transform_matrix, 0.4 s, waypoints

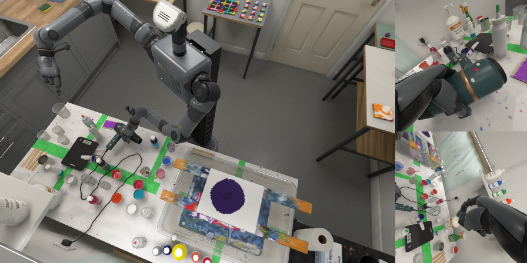R 572 -359 537, 37 -6 -93, 40 91 10, 0, tips 36 77 94, 30 110 121, 6 40 65, -13 37 59. L 427 -152 79, 4 -16 -99, -97 -25 0, 61, tips 15 -11 125, 28 -94 126, 6 -82 125, -16 -89 121. Base. Camera 539 622 1365, -32 -32 -89, -72 69 1
right matrix: -0.840 0.400 0.368 0.572 0.407 0.911 -0.061 -0.359 -0.359 0.099 -0.928 0.537; gripper: 0.000; thumb: 0.036 0.077 0.094; index: 0.030 0.110 0.121; middle: 0.006 0.040 0.065; ring: -0.013 0.037 0.059
left matrix: 0.242 -0.969 0.039 0.427 -0.956 -0.245 -0.161 -0.152 0.165 0.002 -0.986 0.079; gripper: 0.061; thumb: 0.015 -0.011 0.125; index: 0.028 -0.094 0.126; middle: 0.006 -0.082 0.125; ring: -0.016 -0.089 0.121
base: 0.000 0.000 0.000

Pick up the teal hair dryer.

right matrix: -0.839 0.400 0.369 0.571 0.411 0.910 -0.053 -0.358 -0.357 0.108 -0.928 0.536; thumb: 0.036 0.077 0.095; ring: -0.013 0.037 0.060
left matrix: 0.242 -0.969 0.044 0.434 -0.956 -0.246 -0.162 -0.149 0.167 -0.003 -0.986 0.087; gripper: 0.047; thumb: 0.023 -0.060 0.115; index: 0.026 -0.066 0.127; middle: 0.006 -0.060 0.118; ring: -0.017 -0.089 0.121
